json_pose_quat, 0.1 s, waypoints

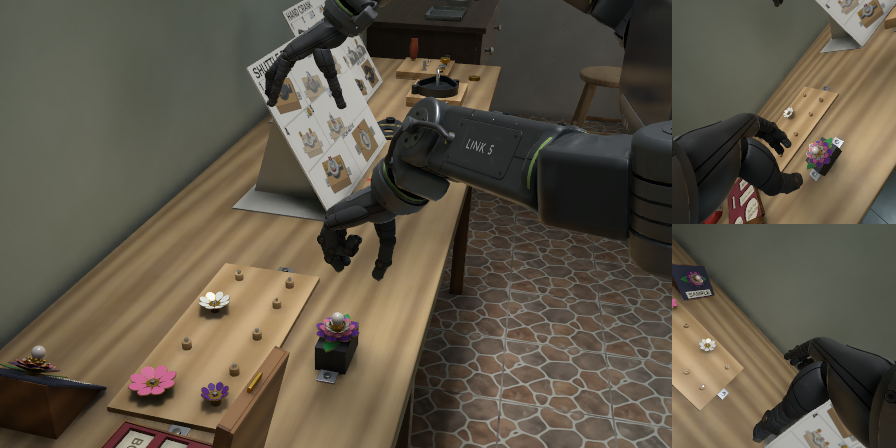R 566 -56 270, 0 0 -100, 100 0 0, 81, tips 13 -10 103, 18 89 104, 3 90 105, -11 90 102, -24 88 86. L 456 204 159, 0 0 -100, -92 39 0, 34, tips 13 -16 104, 20 -63 105, 5 -63 105, -8 -34 56, -18 -33 50. Base. Camera 375 938 582, 13 -88 -45, -99 -15 1
{"right": {"position": [0.566, -0.056, 0.270], "rotation": [0.000, -0.707, -0.707, 0.001], "gripper": 0.081, "thumb": [0.013, -0.010, 0.103], "index": [0.018, 0.089, 0.104], "middle": [0.003, 0.090, 0.105], "ring": [-0.011, 0.090, 0.102], "little": [-0.024, 0.088, 0.086]}, "left": {"position": [0.456, 0.204, 0.159], "rotation": [0.001, 0.551, -0.834, 0.001], "gripper": 0.034, "thumb": [0.013, -0.016, 0.104], "index": [0.020, -0.063, 0.105], "middle": [0.005, -0.063, 0.105], "ring": [-0.008, -0.034, 0.056], "little": [-0.018, -0.033, 0.050]}, "base": [0.000, 0.000, 0.000]}

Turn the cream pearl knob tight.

{"done": true}
